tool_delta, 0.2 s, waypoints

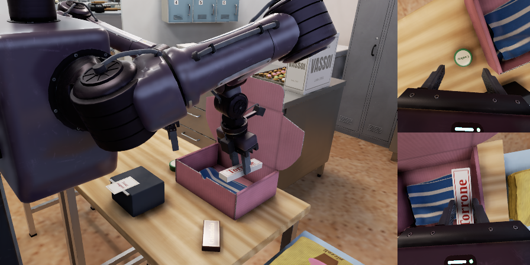R 132 476 822, 22 96 16, 62 -1 -79, 34. L -73 495 1013, 14 99 3, 23 0 -97, 76. Base. Camera 603, 1 41 91, 100 -3 0

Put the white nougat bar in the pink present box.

R502495544504501491494 L500500500500500500500 B500500500
